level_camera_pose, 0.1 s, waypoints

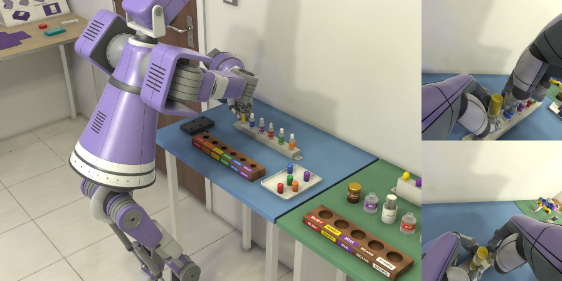R 89 960 1854, 0 100 -1, 95 0 -33, 0, tips 17 49 120, 23 57 124, 5 49 122, -10 42 57. L 91 998 1864, 25 53 -81, -96 1 -29, 10, tips 16 -35 124, 23 -59 124, 5 -61 125, -10 -43 56. Base. Camera 1868, -2 51 86, 100 3 0
R522740714500600499595500467000t500500500i500500500m500500500r500500500 L523749716525553419404501471010t500500500i500500500m500500500r500500500 B500500500

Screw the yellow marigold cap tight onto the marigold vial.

R522740714500600499591500458000t499496501i500500499m501502501r500498507 L523749716524552418404500471001t505468485i498514495m501517492 B499500500
